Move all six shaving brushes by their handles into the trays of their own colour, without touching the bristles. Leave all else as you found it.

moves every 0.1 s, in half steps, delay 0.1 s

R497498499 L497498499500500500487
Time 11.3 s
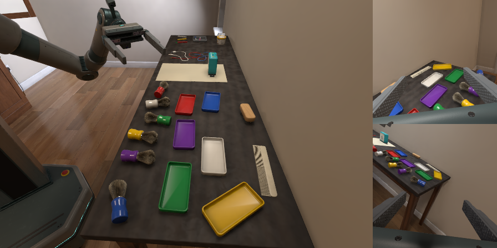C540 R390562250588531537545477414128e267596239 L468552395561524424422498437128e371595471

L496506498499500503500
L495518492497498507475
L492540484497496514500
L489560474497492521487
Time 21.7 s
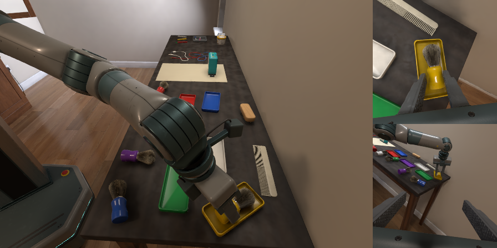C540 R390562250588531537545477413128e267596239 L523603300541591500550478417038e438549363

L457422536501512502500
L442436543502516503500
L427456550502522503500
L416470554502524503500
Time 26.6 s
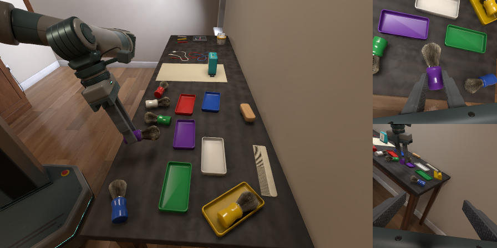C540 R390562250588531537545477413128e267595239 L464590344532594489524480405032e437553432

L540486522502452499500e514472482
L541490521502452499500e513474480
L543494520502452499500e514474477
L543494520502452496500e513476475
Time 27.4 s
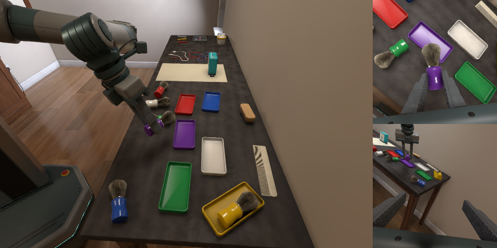C540 R390562250588531537545477413128e267595239 L479588351534593511573481434032e441544425

L541502521499452498500e509486473
L541504521498452497500e507494474
L541506521498452497500
L540510522500452496500
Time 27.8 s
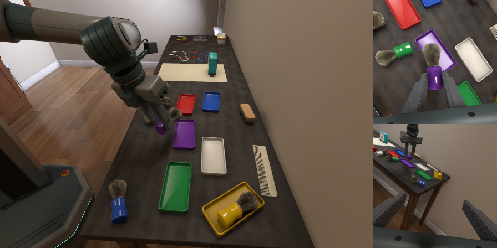C540 R390562250588531537545477413128e267596239 L486589354530593520588480457032e443542421

L540514522500454496500
L537516522499456494500
L533516519496458493500
L526514515496466493500
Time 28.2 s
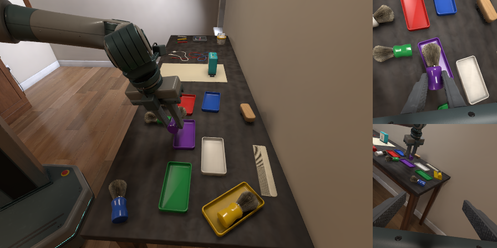C540 R390562250588531537545477413128e267595239 L493592358526593527596478482032e443544418

L516510511497474495500
L509504506
L502500503
hold
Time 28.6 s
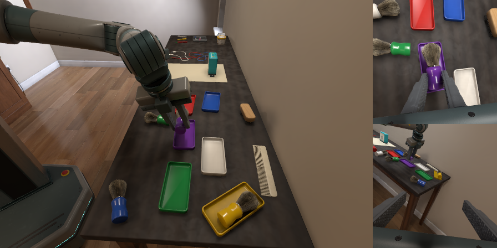C540 R390562250588531537545477414128e267595239 L496594360524593529597476496032e443545417

hold
hold
L500510500
L504524500
L510544501
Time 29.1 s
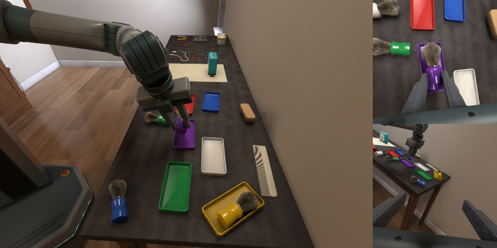C540 R390562250588531537545477414128e267596239 L496595360525593528597476496032e443545416

L512554500
L510550501
L507538500
hold
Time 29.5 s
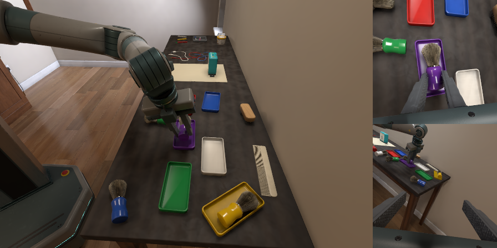C540 R391562250588531537545477413128e267596239 L499604360524593529597476496032e442548416

hold
hold
L497498499
hold
hold
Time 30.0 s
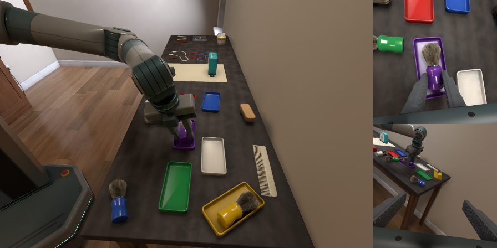C540 R390562250588531537545477414128e267595239 L499606360525593529597476496032e442549416

L497498499500500500510
L497498499500500500507
hold
hold
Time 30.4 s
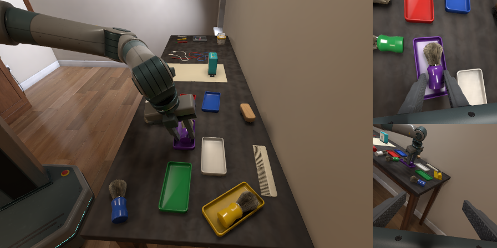C540 R390562250588531537545477414128e267596239 L499606360525593529597476496039e442549415

L496488500
L494476501
L486452504
L478426509
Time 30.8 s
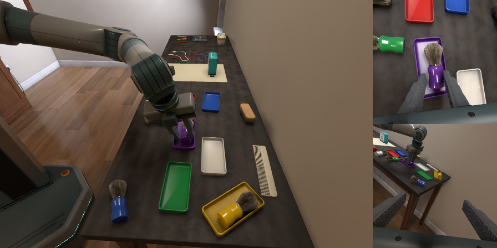C540 R390562250588531537545477414128e267596239 L499603360525593529597476496039e443548416

L466414528498502501525
L456416558498506501500
L449436588498508501500
L448460610498510501500
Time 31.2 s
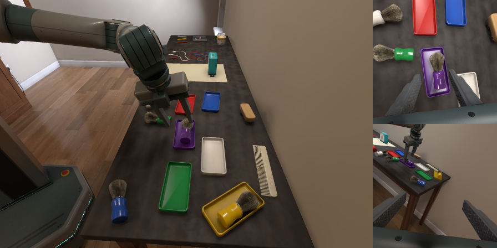C540 R390562250588531537545477414128e267596239 L493590367526593527597475493064e441542426

L447480623497510502500
L449492626498512504500
L447496627498512504500
L447496627498512504500
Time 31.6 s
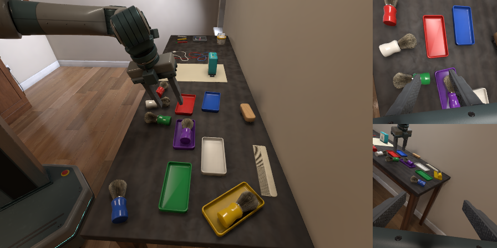C540 R390562250588531537545477414128e267596239 L484588387527593524596476487064e433534449

L447496627497512502500
L449496626497512502500
L449498626497512502500
L449502626497512502500e402398592
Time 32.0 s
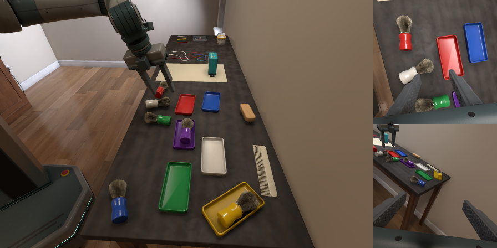C540 R390562250588531537545477414128e267596239 L476588408528594521595476481064e419517470

L448508622497510502500
L450516613497510502500
L458522595497508502500
L467522572497506502500
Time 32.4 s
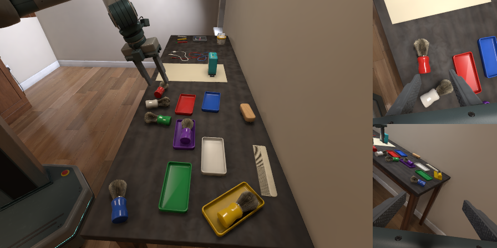C540 R390562250588531537545477414128e267595239 L469591427528594517594477475064e403502482

L479516546498504501500
hold
hold
hold
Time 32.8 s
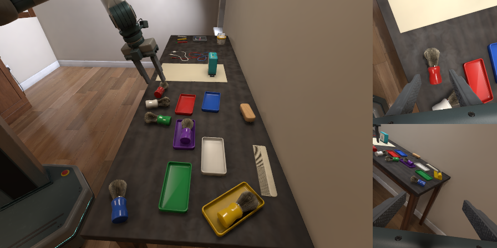C540 R391562250588531537545477414128e267595239 L466593433528595516594477474064e398499484

hold
L498506501500500500487
L502518499
L505536497
L510548496500498500500
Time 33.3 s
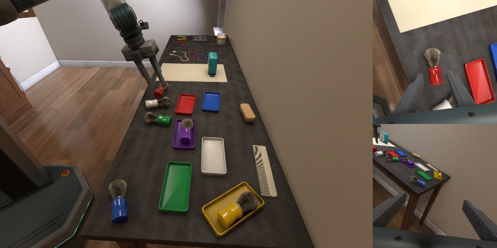C540 R390562250588531537545477414128e267595239 L467596433528595516594477474051e399500484

L510554496
L510554496
L506542499
L504528500
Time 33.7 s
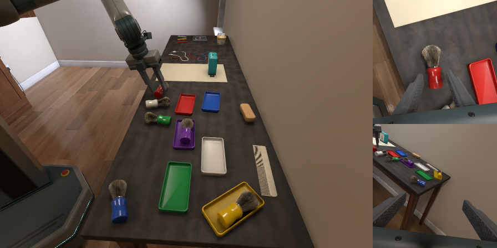C540 R390562250588531537545477414128e267595239 L469605432527595516594478474051e404503481

L502512499
hold
hold
hold
L497498499500500500460
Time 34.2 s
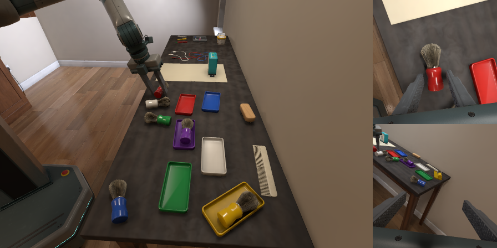C540 R390562250588531537545477414128e267595239 L469607432527595516594477475051e404504481

L498498501500500500460
L498498501500500500467
hold
L496490500
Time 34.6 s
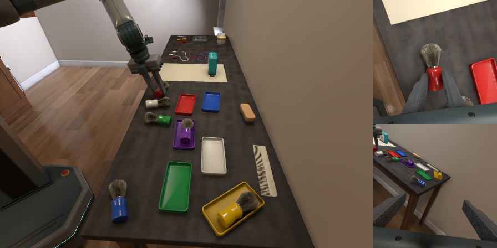C540 R390562250588531537545477414128e267595239 L469607432527595517594478475031e405504481

L494478501
L489456502
L485430502499498498500
L495414492499496498500
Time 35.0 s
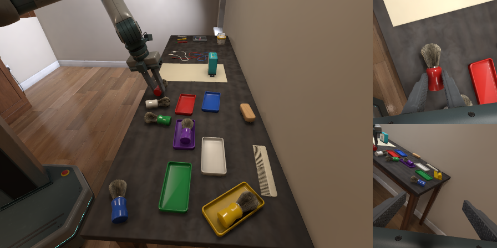C540 R391562250588531537545477414128e267595239 L468603432527595517594477474031e403503482

L517410471499494498500e504510500
L545426448501492497500
L572452430501490497500
L587480420500490496500
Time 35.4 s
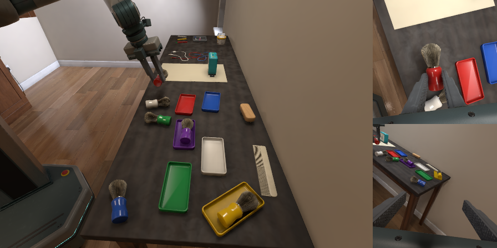C540 R390562250588531537545477413128e267595239 L474589426528595517595476479031e406505480

L591498415500490496500
L586512418499490494500
L578522425500492493500
L564526437500492493500
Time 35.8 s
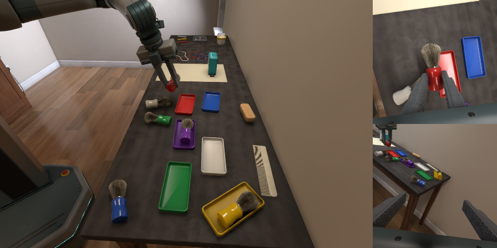C540 R391562250588531537545477414128e268595239 L487590414528594518595475484031e417515472

L546524453
L529516470
hold
L504502495
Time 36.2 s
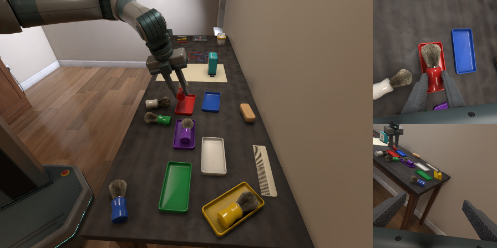C540 R390562250588531537545477413128e267595239 L495594406530594519595473486031e425525462

hold
hold
hold
L500510500
L504524500
